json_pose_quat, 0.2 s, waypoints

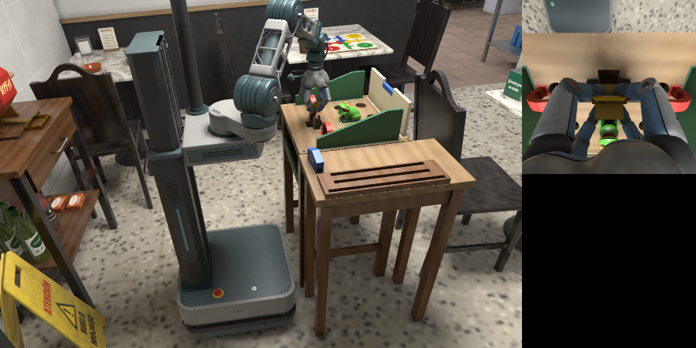R 413 211 81, 0 0 -100, 70 71 0, 32, tips 0 -26 156, 27 0 157, 0 26 157, -25 0 156. Base. Camera 71 -1176 761, 6 81 -58, 99 -12 -6
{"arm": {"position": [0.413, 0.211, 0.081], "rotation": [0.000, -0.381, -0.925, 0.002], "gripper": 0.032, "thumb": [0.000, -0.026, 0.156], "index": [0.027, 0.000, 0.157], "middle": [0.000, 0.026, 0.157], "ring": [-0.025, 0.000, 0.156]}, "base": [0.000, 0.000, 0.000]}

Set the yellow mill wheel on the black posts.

{"arm": {"position": [0.413, 0.211, 0.073], "rotation": [0.001, -0.381, -0.925, 0.000], "gripper": 0.017, "thumb": [0.000, -0.014, 0.152], "index": [0.005, 0.000, 0.147], "middle": [0.000, 0.005, 0.146], "ring": [-0.004, 0.000, 0.146]}}
